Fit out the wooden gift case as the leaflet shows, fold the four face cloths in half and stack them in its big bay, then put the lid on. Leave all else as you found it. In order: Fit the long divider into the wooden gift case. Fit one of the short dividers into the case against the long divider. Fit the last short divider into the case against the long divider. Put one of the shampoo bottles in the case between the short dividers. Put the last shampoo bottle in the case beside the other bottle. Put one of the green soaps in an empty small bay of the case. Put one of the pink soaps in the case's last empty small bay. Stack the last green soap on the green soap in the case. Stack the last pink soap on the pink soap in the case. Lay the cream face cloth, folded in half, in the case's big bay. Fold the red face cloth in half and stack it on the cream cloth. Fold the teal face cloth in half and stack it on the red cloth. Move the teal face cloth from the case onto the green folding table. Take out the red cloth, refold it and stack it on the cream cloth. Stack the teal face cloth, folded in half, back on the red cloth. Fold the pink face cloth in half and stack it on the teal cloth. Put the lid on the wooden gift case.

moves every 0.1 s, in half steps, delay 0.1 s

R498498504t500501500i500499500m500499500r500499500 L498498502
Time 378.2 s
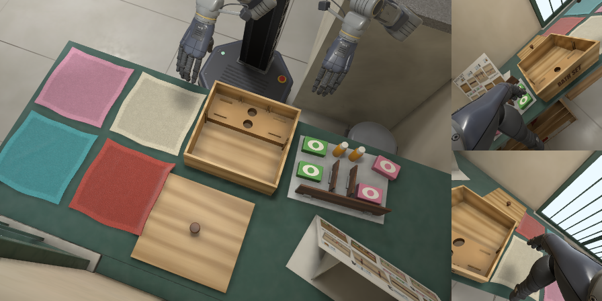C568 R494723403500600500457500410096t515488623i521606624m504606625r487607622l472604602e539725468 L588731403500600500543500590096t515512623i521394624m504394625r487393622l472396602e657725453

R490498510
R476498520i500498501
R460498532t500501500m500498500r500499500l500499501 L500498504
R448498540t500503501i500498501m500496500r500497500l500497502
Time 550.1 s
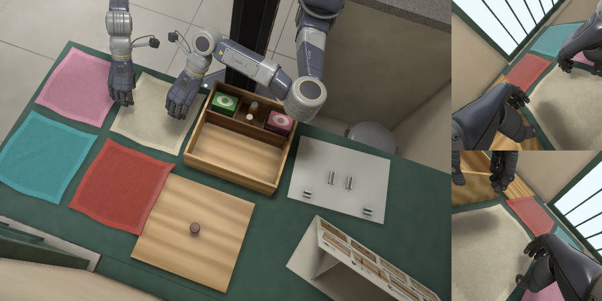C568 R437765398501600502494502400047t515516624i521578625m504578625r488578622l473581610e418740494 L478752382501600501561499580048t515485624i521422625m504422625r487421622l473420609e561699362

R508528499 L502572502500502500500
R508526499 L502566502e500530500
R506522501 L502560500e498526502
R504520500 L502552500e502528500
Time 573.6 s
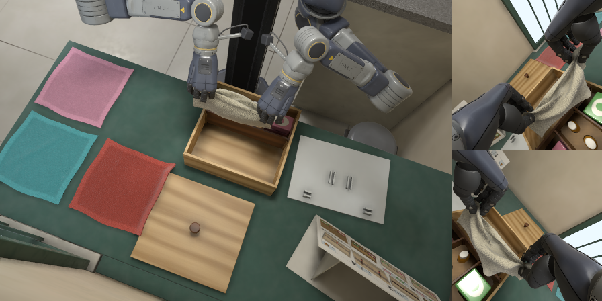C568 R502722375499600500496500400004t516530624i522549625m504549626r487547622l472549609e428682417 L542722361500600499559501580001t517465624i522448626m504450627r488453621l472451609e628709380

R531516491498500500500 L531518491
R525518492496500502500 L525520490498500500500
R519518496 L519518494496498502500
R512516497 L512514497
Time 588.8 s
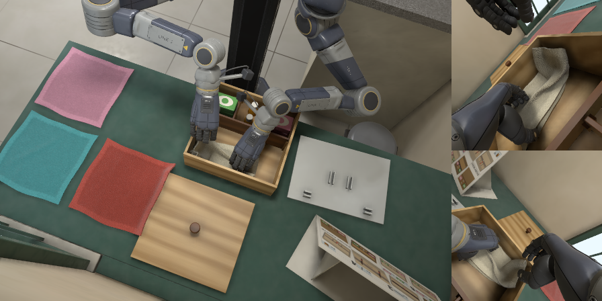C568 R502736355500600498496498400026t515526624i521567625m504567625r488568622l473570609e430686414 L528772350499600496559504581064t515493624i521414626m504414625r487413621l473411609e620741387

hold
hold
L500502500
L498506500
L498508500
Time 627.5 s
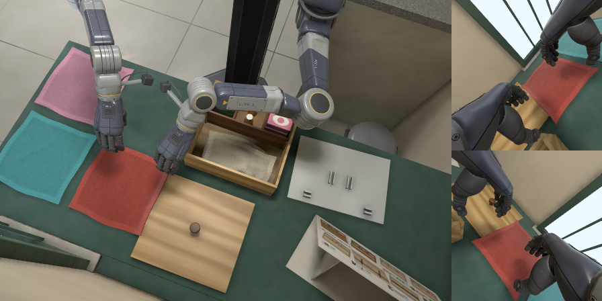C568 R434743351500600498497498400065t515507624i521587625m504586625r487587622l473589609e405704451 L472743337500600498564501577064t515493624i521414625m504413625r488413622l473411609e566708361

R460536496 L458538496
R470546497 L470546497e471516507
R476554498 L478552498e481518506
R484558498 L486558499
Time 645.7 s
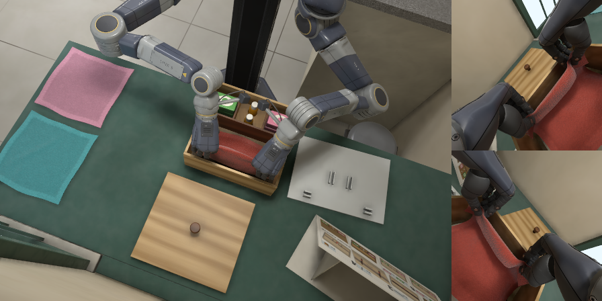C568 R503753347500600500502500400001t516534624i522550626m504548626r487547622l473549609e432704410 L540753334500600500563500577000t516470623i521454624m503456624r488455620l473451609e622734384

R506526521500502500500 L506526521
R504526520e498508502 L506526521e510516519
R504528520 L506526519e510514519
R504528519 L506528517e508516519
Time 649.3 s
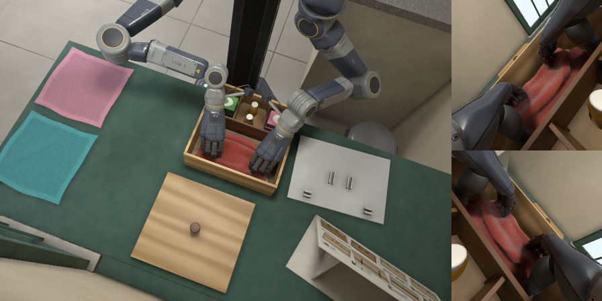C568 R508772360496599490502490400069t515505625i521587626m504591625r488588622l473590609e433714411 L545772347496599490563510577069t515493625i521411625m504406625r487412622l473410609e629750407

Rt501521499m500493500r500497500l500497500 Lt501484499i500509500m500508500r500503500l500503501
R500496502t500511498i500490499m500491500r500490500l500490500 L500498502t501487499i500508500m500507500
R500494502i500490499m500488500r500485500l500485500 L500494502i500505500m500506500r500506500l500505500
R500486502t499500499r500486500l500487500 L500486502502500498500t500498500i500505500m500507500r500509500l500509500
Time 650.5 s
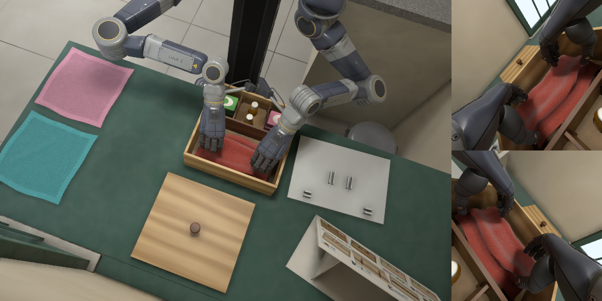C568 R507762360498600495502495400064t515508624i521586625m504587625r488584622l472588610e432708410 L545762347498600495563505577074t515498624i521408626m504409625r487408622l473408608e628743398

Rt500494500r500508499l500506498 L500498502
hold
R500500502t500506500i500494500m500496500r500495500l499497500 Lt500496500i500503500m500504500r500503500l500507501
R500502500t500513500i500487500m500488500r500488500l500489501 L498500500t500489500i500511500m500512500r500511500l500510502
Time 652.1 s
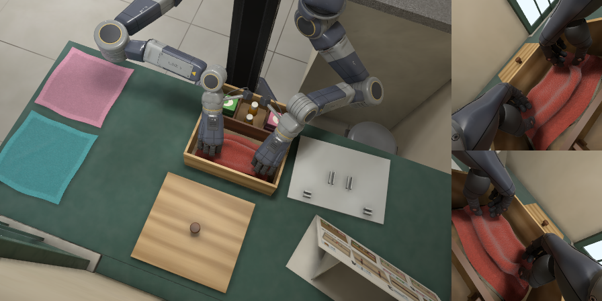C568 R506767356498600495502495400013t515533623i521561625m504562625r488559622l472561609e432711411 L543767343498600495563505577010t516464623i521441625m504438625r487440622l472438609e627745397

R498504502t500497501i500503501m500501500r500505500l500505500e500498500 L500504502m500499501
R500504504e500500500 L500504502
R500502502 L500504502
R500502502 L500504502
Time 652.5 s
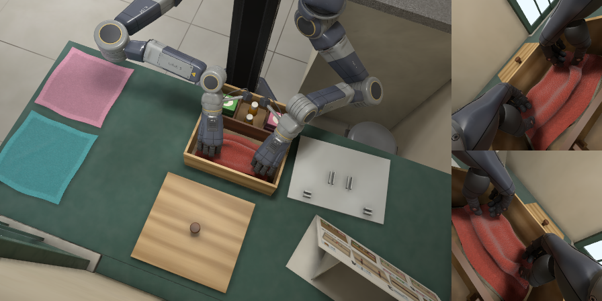C568 R506768356498600495502495400017t515531624i521563626m504563625r488563622l472565609e432711411 L543768343498600495563505577017t515469624i521437625m504437626r487436622l472434609e626746398

R500504502
L500502502
Rt499499500 L500500502
Le502494496
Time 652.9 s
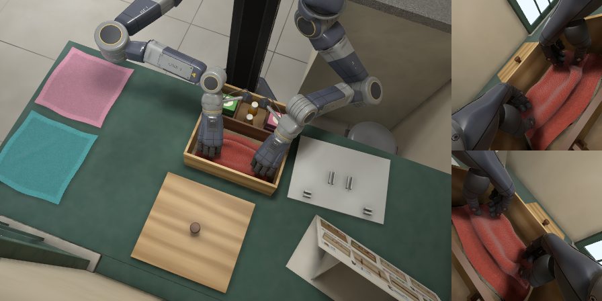C568 R506768356498600495502495400017t515531624i521563626m504563625r488564622l472566609e432712411 L543768343498600495563505577017t515470624i521437625m504437626r487436622l472434609e626746398

hold
hold
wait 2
R498500500500500498500t500492500i500506499m500506500r500506500l500506500 L498500500500498500500t500506500i500494500m500494499r500494499l500495500
R496500496502500496500t500493500i500504499m500505500r500504500l500504500 L496500498502498498500t500505500i500495500m500496499r500495499l500496500
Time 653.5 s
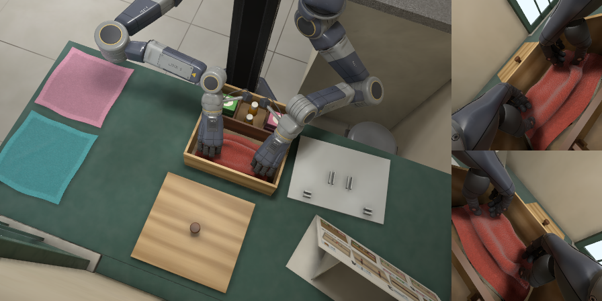C568 R506768356498600495502495400018t515531624i521563626m504563625r488564622l472566609e432712411 L543768343498600495563505577018t515470624i521437625m504437626r487436622l472434609e627745398

R496502496t500486500i500509500m500510500r500509500l500509500 L494502495504500498500t500509500i500490500m500491500r500491500l500491500
R496506496502500498500t500488500 L496506496
R498508498502500500500t500490500 L498508498
R498510502t500494500 L500508502t500503500
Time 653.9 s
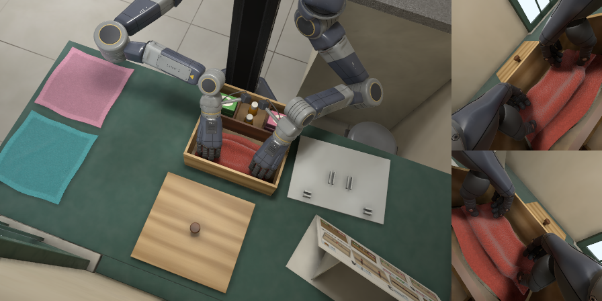C568 R506769354500600497501497400040t515517624i521572625m504573625r488573622l472575609e432712411 L543769341499600497563503578035t515478624i521427625m504428625r487427622l473425609e626745396

R500510504t500497500 L500508502t500503501r500499500
R500506502t501501500i500499500r500498500l500498500 L500506502
R500504502t501509500i500496500m500499500r500495500l500494500 L500504502
Rt501516499i500493499m500497500 Lt499503501
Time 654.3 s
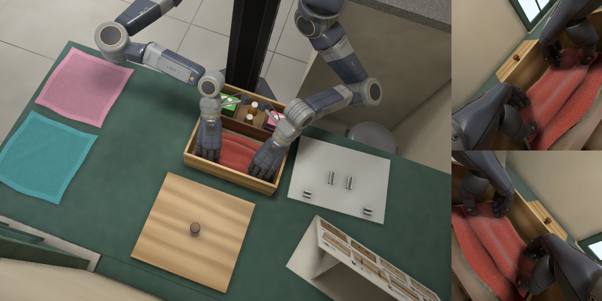C568 R506771354500600497501498400044t514514624i521573626m504574625r488573622l472575609e432713411 L543771341499600497563503578037t515478624i521426625m504427625r487426622l473424609e626746397

Rt502523496i500490498m500495499 Lt500497500i500504500m500504500r500505500l500504500
Rt503532491i499484496m500491498r500497500l500498500 Lt500496500i500505500m500505500l500505500
Rt504531488i499483495m500489497r500495500l500496500 Lt500495500m500505500r500506500l500505500
Rt503523490i499485495m500489497r500494500l500495500 Lt500495500i500505500m500505500r500506500l500505500
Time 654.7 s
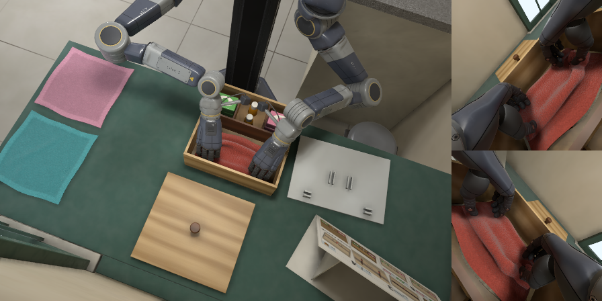C568 R506771354500600497502497400006t516542619i521560623m504567624r488568622l472569609e432713411 L543771341499600497563503578031t515477625i521430625m504430625r487430622l473428609e626746397

Rt502513494i500488496m500491498r500493500l501494500 Lt500495500i500505500m500505500r500506500l500505500
Rt502510496i500487496m500493499r500494500l501494500 Lt500494500i500505500m500505500r500506500l500505500
Rt502511495i500486495r500495500l500495500 Lt500494500i500506500m500506500r500506500l500505500
Rt498483508i500504502m500504504 Lt500493500i500506500m500506500r500506500l500505500
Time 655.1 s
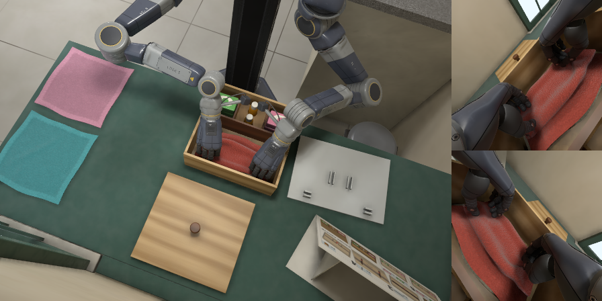C568 R506771354500600497502497400000t517551616i521557623m504556622r488560622l473562609e432713411 L543771342499600497563503578023t515473625i521435626m504436626r487437622l473434609e626746397

Rt498487508i500500502m500501504r500495500l500495500 Lt500492499i500506500m500506500r500506500l500505500
Rr500495500l500494500 Lt500491499i500506500m500506500r500506500l500505500
Rt500498503i500497501m500496501r500495500l500494500 L500498502t500491499i500507500m500506500r500506500l500505500
Rt500503501i500495500m500495500r500494500l500494500 Lt500492499i500507499m500507499r500506500l500505500
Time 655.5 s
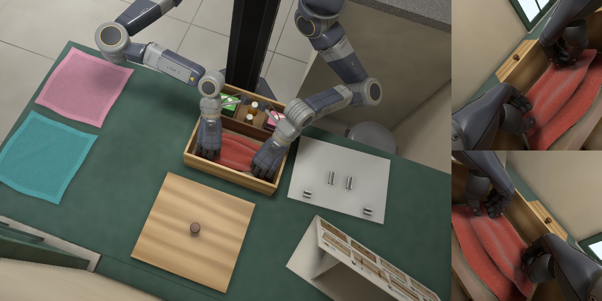C568 R506771354500600497502497400003t515539624i521557626m504557626r488554622l472556609e432713411 L543771342499600497563503578011t515468625i521441626m504442626r487445622l473440609e626746397

Rt500504501i500494500m500494500r500494500l500494500 Lt500492499i500508499m500507499r500506499l500505500
Rt500506500i500494500m500494500r500495500 Lt500493499i500508499m500507499r500506499l500505500
Rt500506499i500493498m500493499 Lt500493499i500507499m500507499l500505500
Rt500508498i499495498m500496498 Lt500493498m500503498l500505500
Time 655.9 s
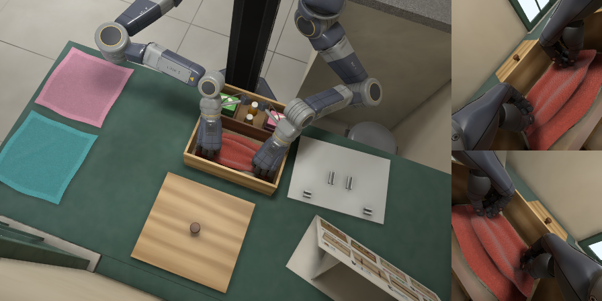C568 R506771354500600497502497400000t515541626i522552626m504553627r488548622l472549610e432713411 L543771342499600497563503578002t515464625i521446627m503448626r487452621l473446609e626746397

Rt502522491i498489495m501492495 L500502502t502477492i499513495m501507496
Rt505536483i497483492m501489494 Lt504464483i498520491m502511494
Rt507541478i498480490m501488494 Lt505458478i497524489m502513494
Rm501490495 Lm501513493
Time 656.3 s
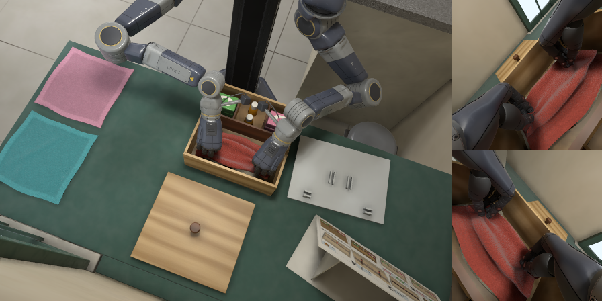C568 R506771354500600497502497400000t512546624i522548625m503549625r488547622l472549609e432713411 L543771342499600497563503578000t515462625i521448626m505448626r487453621l473451609e626746397

Rt508535480
hold
Rt507532482 L500500502t504460478i497522489
R500490502t506523488i498486493m503493496r500502500l500502500 L502492502t503467484i498516493m496510494r500498500l500498500
R500482504498500502500t504507496i499495497m502498498r500504500l500503500 L502484504t501483494i499505498m496505497r500495500l500496500
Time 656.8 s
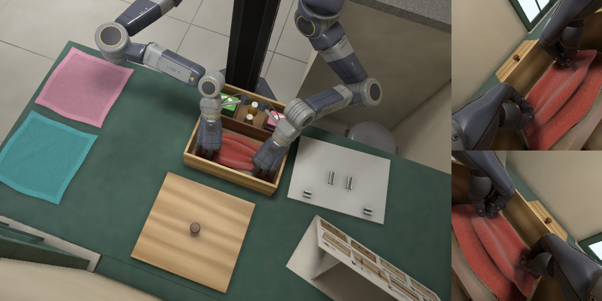C568 R506771354500600497501497400000t512551623i521548625m502549625r488547622l472549609e432713411 L543770342499600497563503578000t516462625i521448626m508448626r487453621l473451609e626746397

R501480508t503486501i500510500m501509500r500512500l499512501 L502482504498500500500t500505499i501492500m497492499r500490500l499488500
R501482510496500502500t502488502i500509501m500502500r500505500l500509500 L502484504496500502500t501503500i504495500m500498500r500492501l500494500
R501490508t502483502i500511501m501508500r500508499l500510500 L500492502t500508499i502489499m500490499r500489500l500492500
R503500508t502478502i500513500m501515501r500512500l501510499 L498500500t500515500i501485499m500486500r501486500l500485500
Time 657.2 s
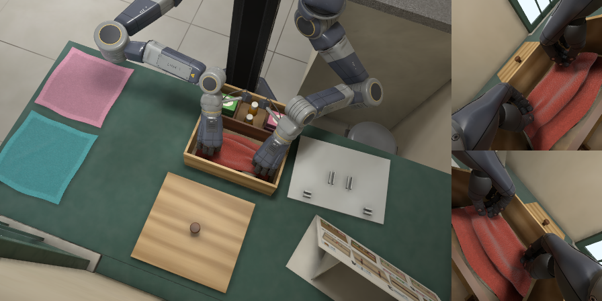C568 R506767356498600495502495400000t514542623i522556625m503554625r488556622l472559610e432712411 L543767342498600495563505578006t515464624i521442626m504444626r487444622l472442609e626745397

R501510506t501476500i499518500m501521500r500517500l501515500 L498508500t500520500i500482499m500482499r501483500l500480500
R499514506t500477500i499521500m500523500r500520501l500516501 L500514502i499486500m500485500l500484500
R500512504t500485500i500516500r500513500l500517500 L500512504m500490500r500489500l500490499
R500508502r500511500 L500508504
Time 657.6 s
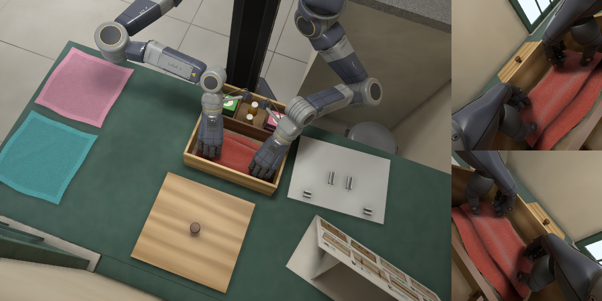C568 R506769356498600495502495400046t515516624i521577626m504578625r488575622l472577610e432713411 L543770342498600496563505578043t515482624i521423625m504425625r488426622l472422610e626746398

R500504502t500496500i500503500 L500504502t500503500m500498500l500498500
Rt500496500
hold
Rt500496500 Lt500503500
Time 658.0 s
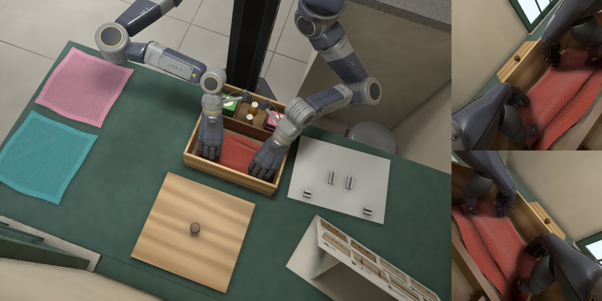C568 R507770356498600495502495400056t515512624i521583625m504583625r488583622l472585610e432714411 L543770342498600495563505578046t515483624i521422625m504422625r488421621l472419609e626747398

Lt501504500
R500504502 L500504502i501498500
R500508502 L500506502
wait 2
R500504504 L500504502
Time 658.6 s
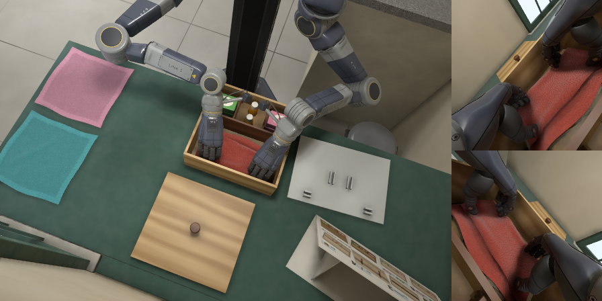C568 R507771356498600495501495400056t515512624i521583625m504583625r488583622l472585610e432714411 L543771342498600495563505578047t515484624i522422625m504422625r488421621l472419609e626747398

Rt500496501
R500504502 L500504502t500504501
R500504502t500501500i500497500m500497500r500497500l500498500 Lt500499501i499502500m500503501r500503500l500503500
Rt500503500i500495500m500495500r500495500l500496500 L500506502t500496500i499505500m500505500r500505500l500504500
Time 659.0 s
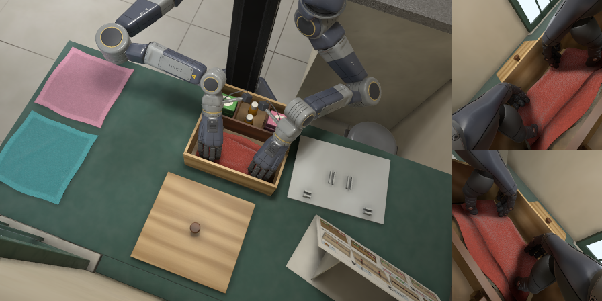C568 R507771356498600495501495400055t515512625i521582625m504582625r488582622l472584610e432714411 L543771341498600495563505578046t515484625i521422625m504422625r488422622l472420609e626747398

Rt500504500i500495500r500495500 Lt500495500l500504500
Rt500504500i500495500m500495500r500495500l500496500 L500504502i500505500m500506500r500505500l500504500
R498506502t500504500i500495500m500495500r500495500l500496500 Lt500495500i500505500m500505500r500505500l500504500
Rt500504500i500495500m500495500r500495500 Lt500495500i500505500m500505500r500505500l500504500
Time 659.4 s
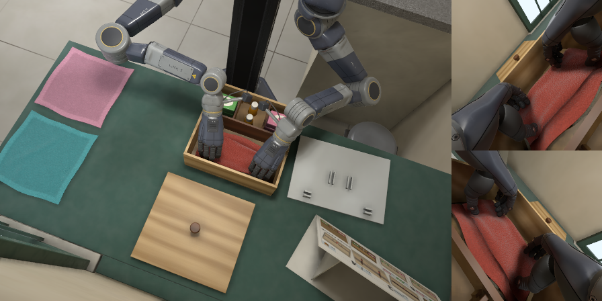C568 R507771357498600495502495400047t515514625i521577626m504576625r488576622l472579610e432715411 L543771342498600495563505578039t515482625i521428625m504429626r488428622l473425609e626747399

Rt500505500i500494500m500495500r500494500l500496500 Lt500494500i500505500m500505500r500505500l500504500
Ri500494500m500495500r500494500l500496500 Lt500494500i500505500m500505500r500505500l500505500
Rt501505500i500494500m500495500r500494500l500496500 Lt500493500i500505500m500505500r500505500l500505500
R498504500t501506500i500494500m500495500r500494500l500496500 Lt500493500i500506500m500506500r500505500l500505500
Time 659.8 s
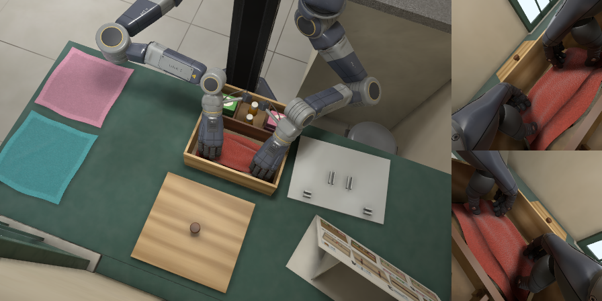C568 R507771357499600495502496400041t514515625i521571626m504571625r488569622l472574610e432715411 L543771342498600495563505578031t515479625i521433626m504434626r488434622l473431609e626747398

Rt501507500i500493500m500495500r500494500l500495500 L498506502t500492500i500506500m500506500r500505500l500505500
Ri500493500m500495500r500494500l500495500 Lt500497499i500506500m500506500r500505500l500505500
Rt500503500i500493500m500495500r500494500l500495500 L500504500t500497499i500507500m500506500r500505500l500505500
Ri500492499m500494499r500494500l501494500 L500504500i500507499m500507499r500505500l500505500
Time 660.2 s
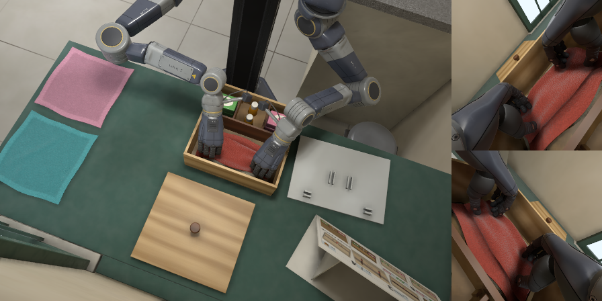C568 R507771357499600496502496400034t515516625i521564626m504566626r488561622l472568610e432715411 L543771342498600495563505578024t515479625i521439626m504440626r488440622l473437609e626747398

Ri500492499m500494499r500494500l501494500 Li500508499m500507499r500505500l500506500
Ri500492499m500494500r500494499l500494500 Li500508499m500507499r500505500l500506500
Ri500494499m500495500r500494499l500494500 Lm500506500r500505500l500506500
Ri500494500m500495500r500494500l500494500 L500506502i500507499m500505499r500505500l500506500
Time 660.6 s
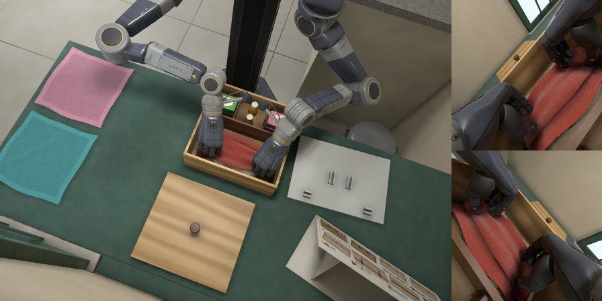C568 R507771357499600495502496400028t514515625i521557626m504559626r488554622l472561610e432715411 L543771342498600495563505578017t515479625i521446626m504448626r488446622l473444610e626747398

Ri500494500m500494500r500495500l500494500 Li500507499m500506500r500505500l500506500
Ri500494499m500495500r500495500l500494500 Lt500494500m500503500r500506500l500505500
Ri500492498m500494500r500496500l500494500 Lt501480496i499508497m500504498
R498504502m500494499l500494499 Lt503465489i498514493m501508495
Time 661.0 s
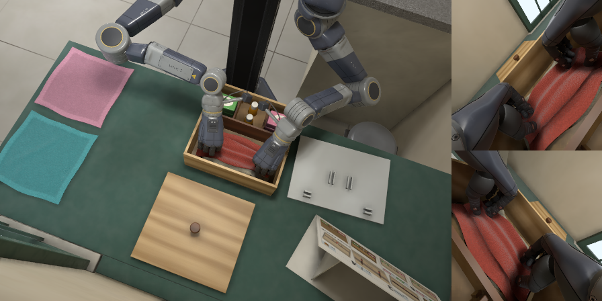C568 R507771356499600495502495400022t514515625i521552626m504553626r487548622l472553610e432715411 L543771342498600495563505578009t515476625i521453625m504452626r488452622l472450610e626747399

Rm500494499 Lt505456481i497519490m501512493
Rt501515498i499496499m500498499 Lm501511494
Rt502530494i498489496m501495498 Li497519490m500511494
Rt504542486i497482491m501492495 Lt505462482
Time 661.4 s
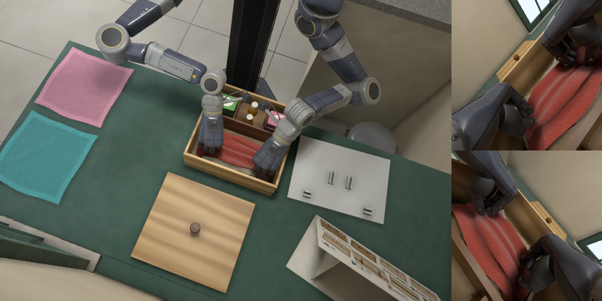C568 R507771357499600495502495400006t515526624i521546624m504549625r488547622l472549609e432715411 L543771342498600495563505578002t515469624i521452625m504452625r488453622l473451610e626747399

Rt505539484i497481490m501489495 Lt505461482
L500504502
R498504502m501488495
Rt504536484i497481490m500488494
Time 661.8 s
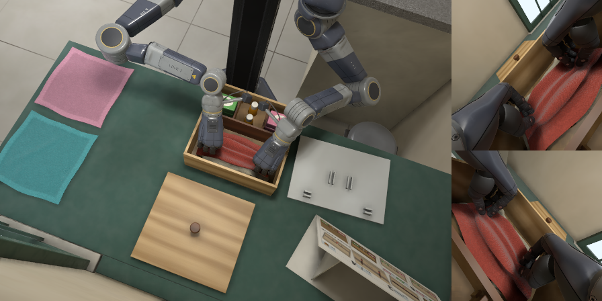C568 R507772356498600495502495400001t516531624i521546624m505548626r488547622l472549609e432715411 L543771342498600495563505578001t515468624i522452625m506452626r488453622l473451610e626747399

Rt504537483 L500506502
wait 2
Rt505537483
L500504502
R498496502 L500498502
R498488502 L498488502
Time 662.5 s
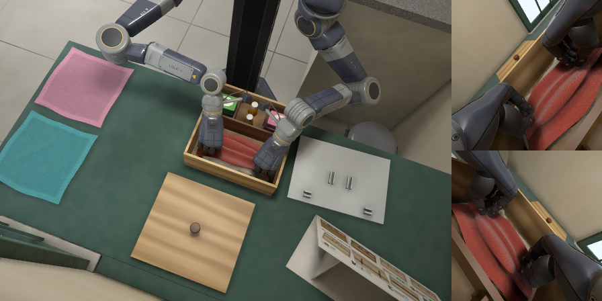C568 R507772356499600495502495400001t515532624i521547624m504548626r488547622l472549609e432715411 L543771342498600495563505578001t515468624i522452625m506452626r488453622l473451610e626747399

R498480502502502500500 L500480504502502498500
R498474502 L499474506502502498500
R498470502504500498500 L501472506502500498500
R498468504 L501470506502500498500
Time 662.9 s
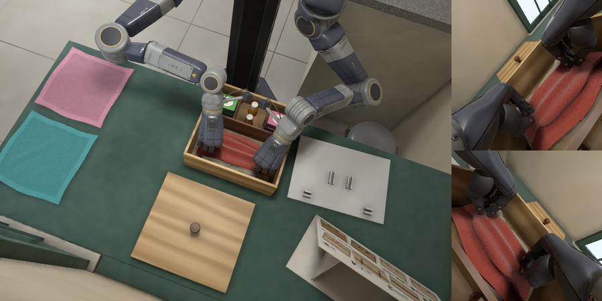C568 R507767356499600497501497400001t515532624i521547624m504548626r488547622l472549609e432713411 L543767342499600497563503577001t515468624i522452625m506452626r488453622l473451610e626745396

R500468504502500500500 L501470508
R499470506502500500500e502478496 L501470510502500500500
R501470508 L503470512504500498500
R501472510502500498500 L503472512
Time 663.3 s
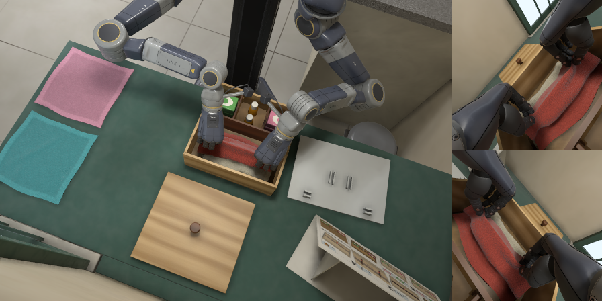C568 R507761357499600499501499400001t515532624i521547624m504548626r488547622l472549609e432708410 L543761344500600499563501577001t515468624i522452625m506452626r488453622l473451610e626741392

R501476508 L503476510
R501482508502500500500 L501482510
R501488506 L501490506
hold
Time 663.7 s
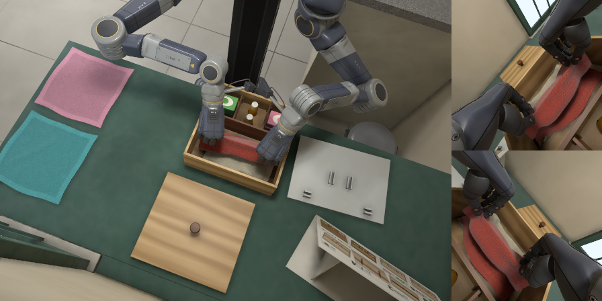C568 R507756358500600500501500400001t515532624i521547624m504548626r488547622l472549609e432707410 L544756345500600499564500577001t516468624i522452625m506452626r488453622l473451610e626739391

L500498502502500500500
hold
hold
hold
